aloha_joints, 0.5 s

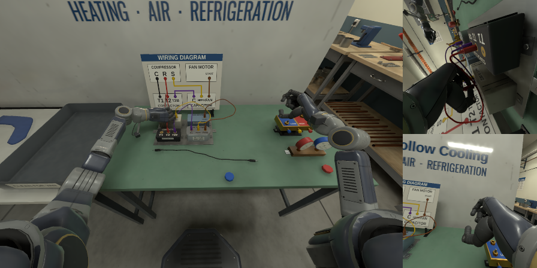R joints 82 45 -59 105 71 -42 10, 557 -335 237, 65 47 -60, 75 -25 62, 17, tips 17 25 106, 17 70 108, 6 43 74, -10 40 66, -22 39 59. L joints 33 57 -52 49 108 -61 -150, 704 155 83, 84 -34 -42, 36 93 -2, 1, tips 17 -34 106, 19 -56 108, 6 -45 64, -10 -43 57, -22 -42 52. Torso joints 530. Base. Camera 112 -3 570, 67 -2 -74, -2 -100 0
[0.580, 0.997, -0.902, 0.852, 1.889, -1.064, -2.620, 0.01, 0.017, -0.034, 0.106, 0.019, -0.056, 0.108, 0.006, -0.045, 0.064, -0.010, -0.043, 0.057, -0.022, -0.042, 0.052, 1.428, 0.787, -1.027, 1.836, 1.232, -0.728, 0.176, 0.17, 0.017, 0.025, 0.106, 0.017, 0.070, 0.108, 0.006, 0.043, 0.074, -0.010, 0.040, 0.066, -0.022, 0.039, 0.059, 0.530, 0.000, 0.000, 0.000]

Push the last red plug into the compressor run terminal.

[0.562, 0.980, -0.874, 0.795, 1.916, -1.081, -2.667, 0.00, 0.022, -0.063, 0.085, 0.025, -0.029, 0.084, 0.006, -0.045, 0.063, -0.010, -0.043, 0.057, -0.021, -0.042, 0.052, 1.425, 0.788, -1.027, 1.835, 1.230, -0.727, 0.179, 0.17, 0.017, 0.025, 0.106, 0.017, 0.069, 0.107, 0.006, 0.043, 0.074, -0.010, 0.041, 0.066, -0.021, 0.039, 0.059, 0.530, 0.000, 0.000, 0.000]
